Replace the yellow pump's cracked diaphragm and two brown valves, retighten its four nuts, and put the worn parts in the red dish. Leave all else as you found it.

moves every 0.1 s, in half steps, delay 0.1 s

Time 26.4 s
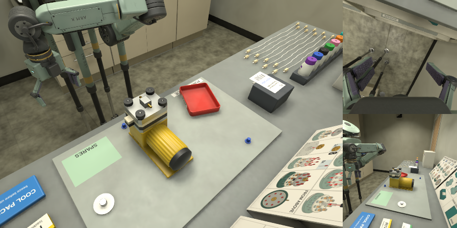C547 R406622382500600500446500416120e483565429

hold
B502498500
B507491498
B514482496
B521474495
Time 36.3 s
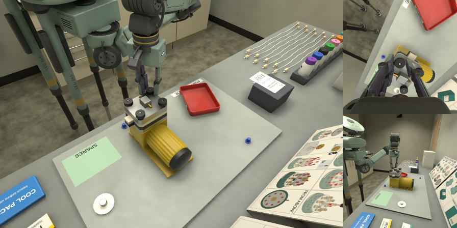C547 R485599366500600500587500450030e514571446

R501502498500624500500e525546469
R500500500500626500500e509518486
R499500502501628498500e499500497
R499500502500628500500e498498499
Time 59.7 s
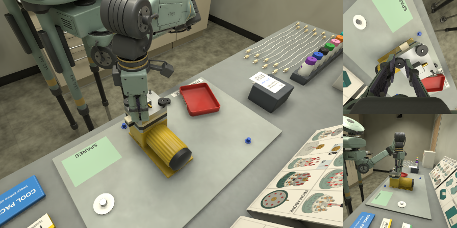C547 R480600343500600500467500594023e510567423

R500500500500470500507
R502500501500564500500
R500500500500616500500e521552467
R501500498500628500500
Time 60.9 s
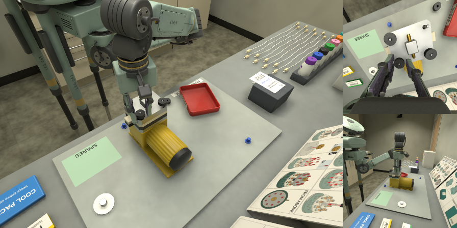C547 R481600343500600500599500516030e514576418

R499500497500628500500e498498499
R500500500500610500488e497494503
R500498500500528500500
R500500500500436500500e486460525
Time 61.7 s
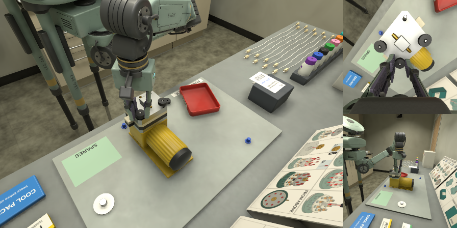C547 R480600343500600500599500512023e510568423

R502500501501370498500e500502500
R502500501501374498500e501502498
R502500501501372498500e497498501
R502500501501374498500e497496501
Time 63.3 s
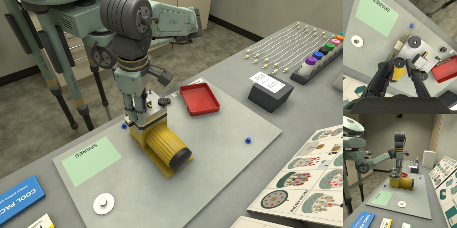C547 R480600343500600500551500586029e514576418

R501500498500626500500e499500497
R501500498500628500500e499500497
R501500498500626500500e500500500
R500500500500626500500e501500498
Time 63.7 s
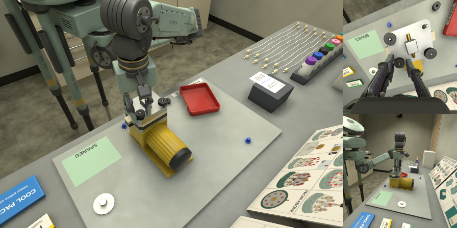C547 R481600343500600500599500514029e513576418

R498500499500626500500e500500500
R500500500500610500489e501504498
R500500500500526500500
R500500500500436500500
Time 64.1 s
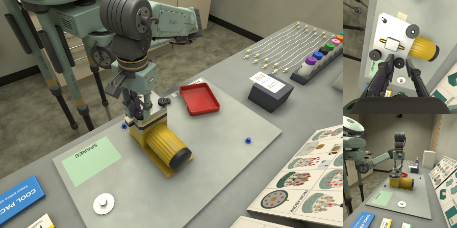C547 R481600343500600500580500440027e513576418

R500500500500386500500
R502500501500372500500
R500500500500374500500e487470518
R500500500500374500492e496490505
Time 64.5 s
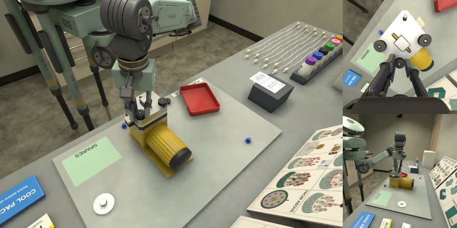C547 R481600343500600500599500513023e510568423

R500500500500374500500e503504499
R500500500500374500500e500500500
R500500500500374500500e501502498
R500500500501372498500e501502498
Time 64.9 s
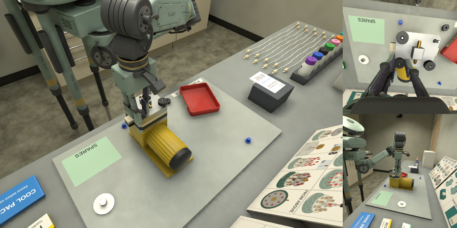C547 R480600343500600500553500585023e510568423

R500500500501372498500e498498499
R500500500500372500500e497496501
R500500500500372500500e488480508
R500500500500382500500
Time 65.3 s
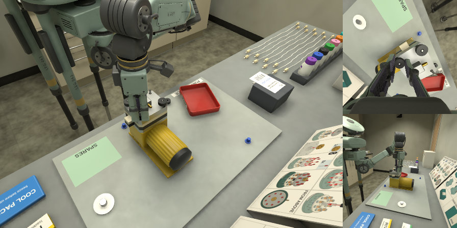C547 R480600343500600500466500594023e509566424

R500500500500422500500
R500500500500466500500
hold
hold
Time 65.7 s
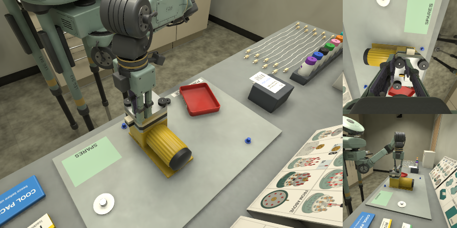C547 R480600343500600500428500569023e507562426

R500500500500552500510
R500498500500600500507e526546471
R502498501500628500500
R502500501500628500500
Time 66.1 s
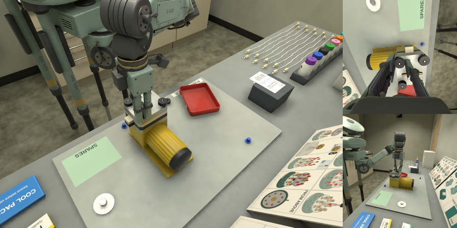C547 R480599343500600500464500593030e511569422

R500502500501628498500
R501502498501626498500e510530478
R501502498500628500500e506520485
R500500500502626501500e502506494
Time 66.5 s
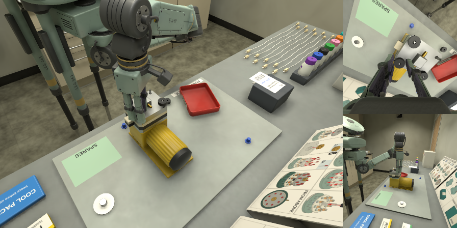C547 R481600343501600500550500586030e514576418

R500500500502628501500e498496499
R500498500500626500500e497494501
R500500500500626500500e499500502
R500500500500628500500e500500500
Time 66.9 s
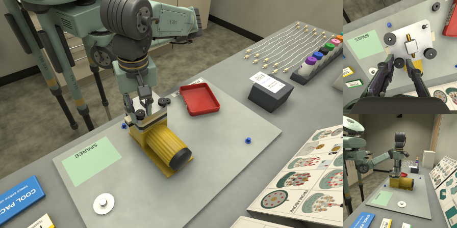C547 R481599343500600500599500515030e513576418

R499500497500628500500e501502498
R499500497500612500488e499494504
R500500500500530500500
R499500502500436500500
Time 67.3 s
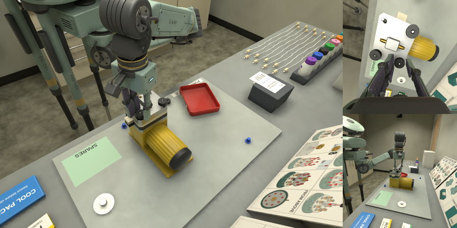C547 R480600342501600500580499440028e513575418

R500498500500384500500
R502498501500372500500e483464522
R502498501500372500491e491482512
R502498501498372499500e495490507
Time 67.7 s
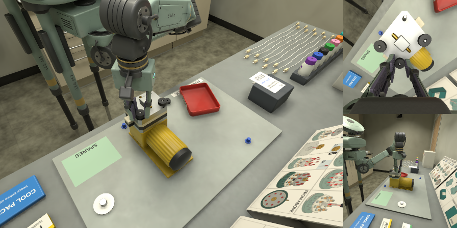C547 R480600343500600500599500512023e510568422

R500498500498370499500e499498502
R500498500500374500500e501502498
R500498500500372500500e498496499
R500498500501372498500e497496501
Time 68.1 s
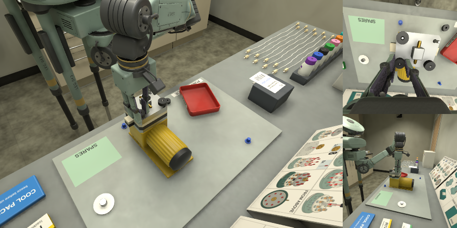C547 R480600343500600500552500585023e510567423

R500498500501372498500e501500498
R500498500501372498500e498498499
R500498500501372498500e497492503
R500498500501390498510
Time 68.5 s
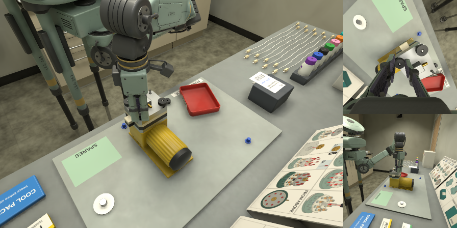C547 R480600343500600500466500594023e510567423

R500498500500472500507e500500500
R502500501500564500500
R502502501502614501500
R500502500503626499500
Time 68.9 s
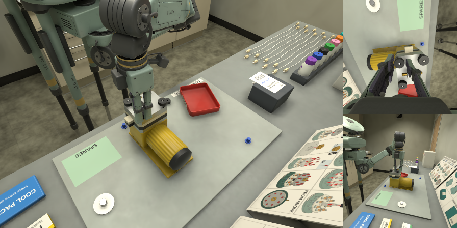C547 R480599343500600500465500594030e511571421

R500500500500626500500
R500500500500630500500e509528482
R503500499500626500500e501506496
R500500500500628500500e500498500
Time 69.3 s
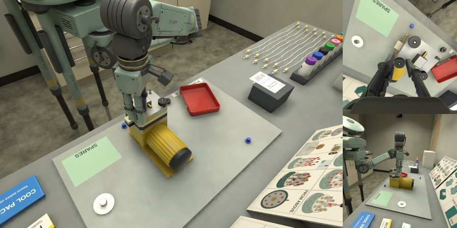C547 R481599343500600500551500586030e513576417

R500500500500626500500e500500500
R500500500500626500500e499496504
R500500500500628500500e499502497
R500500500500628500500e501502498
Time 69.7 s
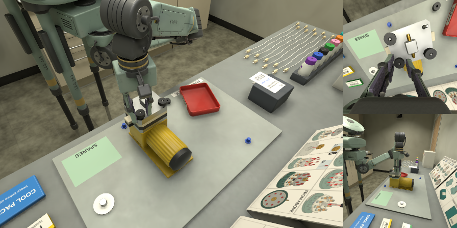C547 R481599343500600500599500515030e513576418

R501500498500626500500e499496502
R501500498500610500488e498496499
R498500499500530500500
R500500500500436500500
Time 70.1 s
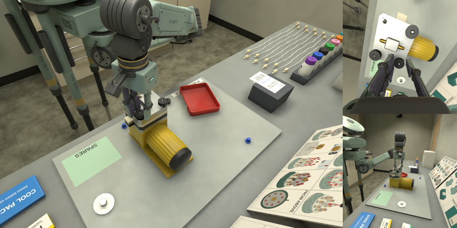C547 R481599343500600500580500440029e513576418

R499498502500384500500
R502498501500372500500e481454527
R499498502500372500500e488474515
R499498502500372500492e499494504
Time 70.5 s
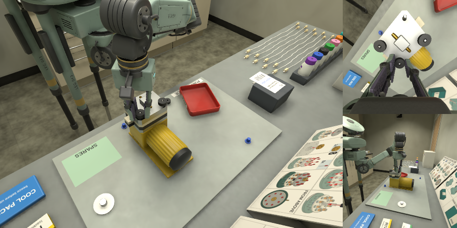C547 R481599343500600500599500513023e510568423

R499498502500374500500e500500500
R500498500500374500500e497494503
R500498500500374500500e497498501
R500498500501374498500e501500498
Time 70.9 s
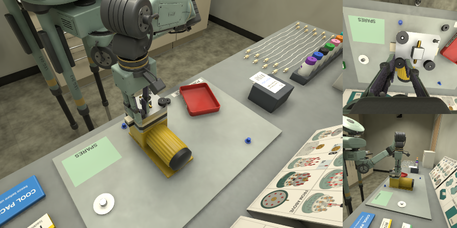C547 R480599343500600500553500585023e510567423

R500498500501370498500e498496499
R500498500500370500500e497494501
R500498500500374500500e488480508
R500498500501390498510e494490504
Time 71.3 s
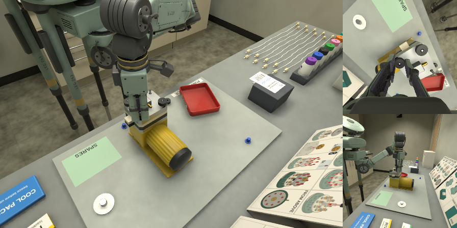C547 R480599343500600500466500594023e509566424

R500498500501472498507e509518488
R500498500500562500500
R500502500500616500500
R500502500500628500500
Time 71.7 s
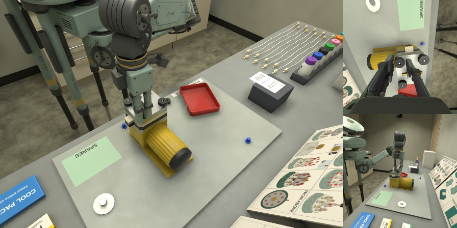C547 R480599343500600500464500593030e512572420

R500500500500628500500e510530480
R503500499502628501500e505518487
R502500501500626500500e502506494
R500500500500628500500e499498502
